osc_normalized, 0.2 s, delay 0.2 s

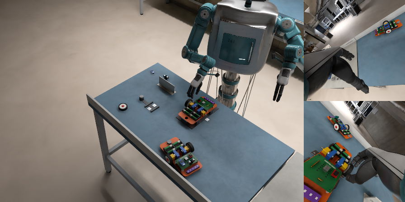R 418 -171 108, 7 -4 -100, 91 -40 8, 39, tips 15 20 124, 24 74 126, 6 74 125. L 467 280 327, 0 0 -100, -100 0 0, 96, tips 15 12 123, 21 -106 124, 4 -106 125. Base. Camera 1804 127 1389, -66 -28 -69, -39 92 0

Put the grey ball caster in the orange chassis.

[0.063, -0.296, -0.022, -0.007, 0.016, 0.063, 0.14, 0.000, 0.000, 0.000, 0.000, 0.000, 0.000, 0.000, 0.000, 0.000, 0.000, 0.000, 0.000, 0.000, 0.000, 0.000, -1.00, 0.000, 0.000, 0.000, 0.000, 0.000, 0.000, 0.000, 0.000, 0.000, 0.000, 0.000, 0.000]
